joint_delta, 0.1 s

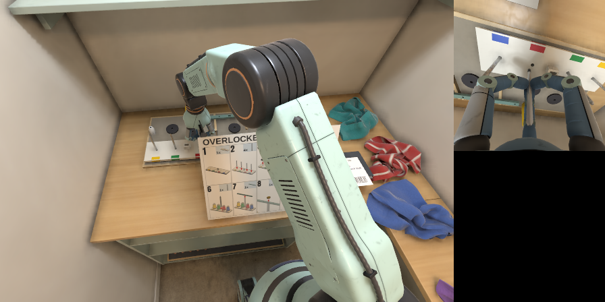R joints -23 45 79 -2 49 -48, 562 244 99, 6 3 -100, 30 95 4, 2, tips 0 -10 132, 9 5 132, -6 4 131. Torso joints 315. Base. Camera 42 201 707, 58 -7 -81, -12 -99 0

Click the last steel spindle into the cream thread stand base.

R495512503500483505498t500506496i492493493m505497496 B500500500
